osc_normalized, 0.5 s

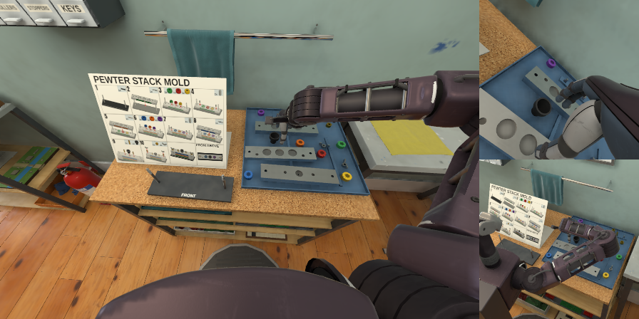R 501 -156 119, 0 0 -100, 100 -8 0, 63, tips 13 2 104, 20 77 105, 5 77 105, -8 34 56, -18 33 51. Base. Camera 123 -5 511, 57 -2 -82, -3 -100 0

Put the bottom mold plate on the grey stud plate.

[-0.049, -0.083, -0.243, 0.001, 0.000, -0.019, -0.58, 0.000, 0.000, 0.000, 0.000, 0.000, 0.000, 0.000, 0.000, 0.000, 0.000, 0.000, 0.000, -0.001, 0.000, -0.007, 0.000, 0.000, 0.000]
